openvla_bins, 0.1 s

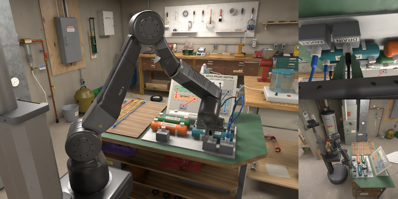R 287 150 955, 27 49 83, -93 -10 36, 12. Base. Camera 1445, -2 -94 -33

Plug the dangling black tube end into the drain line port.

128 126 127 128 128 127 0 128 128 128
